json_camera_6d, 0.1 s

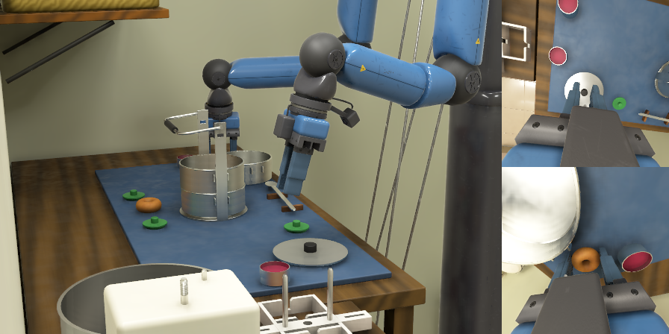R -75 -14 1983, 1 92 39, -100 3 -4, 52. L 65 31 1348, -23 96 17, -30 -24 92, 22. Base. Camera 523, -1 -97 -26
{"right": {"position": [-0.075, -0.014, 1.983], "rotation": [0.049, 0.389, -0.920, -0.999, 0.030, -0.041], "gripper": 0.052}, "left": {"position": [0.065, 0.031, 1.348], "rotation": [-0.926, -0.163, -0.340, -0.297, -0.241, 0.924], "gripper": 0.022}, "base": [0.000, 0.000, 0.000]}

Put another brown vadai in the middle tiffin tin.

{"right": {"position": [-0.075, -0.028, 1.978], "rotation": [0.048, 0.390, -0.920, -0.999, 0.028, -0.040], "gripper": 0.051}, "left": {"position": [0.065, 0.031, 1.348], "rotation": [-0.926, -0.163, -0.340, -0.297, -0.241, 0.924], "gripper": 0.022}, "base": [0.000, 0.000, 0.000]}
